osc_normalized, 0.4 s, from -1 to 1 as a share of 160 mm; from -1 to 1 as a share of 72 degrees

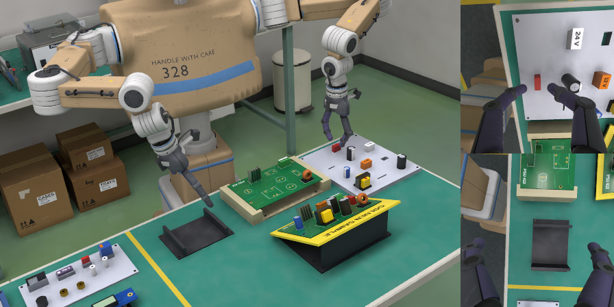R 393 -138 113, -8 33 -94, 98 19 -2, 126, tips 0 -91 135, 0 90 136. L 271 352 52, 0 0 -100, 98 19 0, 34, tips 0 25 146, 0 -25 147. Base. Camera 1539 -429 898, -81 28 -51, 38 92 -8

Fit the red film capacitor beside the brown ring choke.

[0.000, 0.000, 0.000, 0.000, 0.000, 0.000, -1.00, 0.000, 0.000, 0.000, 0.000, 0.000, 0.000, 0.000, -0.002, -0.103, 0.000, 0.000, 0.000, 0.69, 0.000, -0.033, 0.000, 0.000, 0.038, 0.000, 0.000, 0.000, 0.000]
